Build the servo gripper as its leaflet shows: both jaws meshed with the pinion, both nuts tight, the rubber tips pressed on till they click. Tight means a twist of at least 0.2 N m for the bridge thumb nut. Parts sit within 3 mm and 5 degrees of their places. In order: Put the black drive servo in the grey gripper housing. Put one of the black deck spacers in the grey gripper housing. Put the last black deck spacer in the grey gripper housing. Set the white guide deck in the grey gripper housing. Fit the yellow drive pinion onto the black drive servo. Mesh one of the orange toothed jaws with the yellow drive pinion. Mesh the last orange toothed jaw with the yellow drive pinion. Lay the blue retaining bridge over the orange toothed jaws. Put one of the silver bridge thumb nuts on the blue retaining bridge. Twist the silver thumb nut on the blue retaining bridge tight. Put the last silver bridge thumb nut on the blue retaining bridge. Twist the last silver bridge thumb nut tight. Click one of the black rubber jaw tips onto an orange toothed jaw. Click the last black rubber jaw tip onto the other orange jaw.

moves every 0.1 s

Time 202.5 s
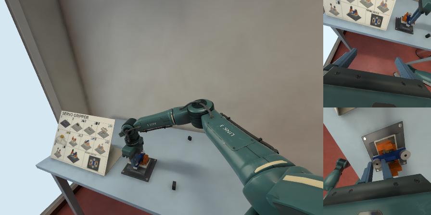C522 R462620353500600498547501588024e530540337 L388596288520569569596500472110e375565175

R500500500500553500500
R500500500500552499500
R500500500500552499500
R500500500501553500500e497493499
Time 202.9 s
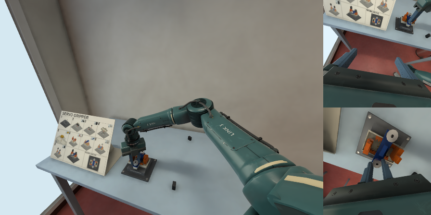C522 R462620353500600498596500528024e530539337 L388596288520569569596500472110e375565175

R500500500501553500500
R500500499500552499500
R500500499500553499500
R500500500500552500500
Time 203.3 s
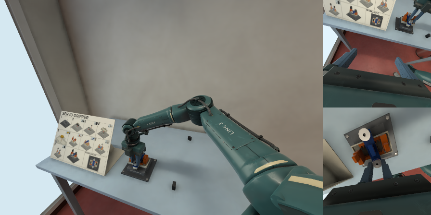C522 R462620353500600499587499450024e529537336 L388596288520569569596500472110e375565175

R500500500500553500500
R500500500500553500500e495492498
R500500500500553500500
R500500500500549500500
